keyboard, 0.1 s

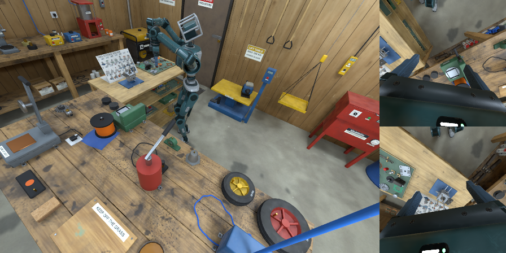R -324 579 1732, 0 100 0, 22 0 -98, 110. L -210 536 1274, 0 100 0, 22 0 -98, 110. Base. Camera 1887, 8 69 72, 99 -12 0

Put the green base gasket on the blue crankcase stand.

B 5 -3 0.4
